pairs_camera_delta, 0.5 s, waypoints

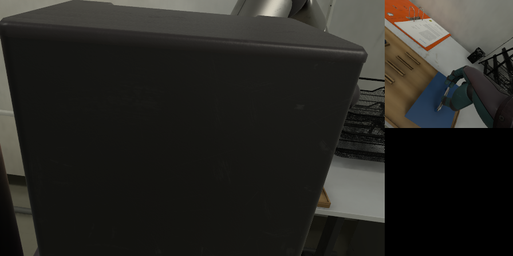R 283 55 917, -19 89 40, -9 -43 90, 29, tips 15 25 124, 24 69 126, 6 69 126, -10 40 66, -22 39 60. Base. Camera 538, 8 -89 -44

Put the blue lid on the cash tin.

position x=+7 y=+4 z=-5 rotation rx=+3.0 ry=-31.8 rz=-15.3 thumb thumb_x=+0 thumb_y=+0 thumb_z=+0 index index_x=+0 index_y=+0 index_z=+0 middle middle_x=+0 middle_y=+1 middle_z=+0 ring ring_x=+0 ring_y=+0 ring_z=-1 little little_x=+0 little_y=+0 little_z=+0
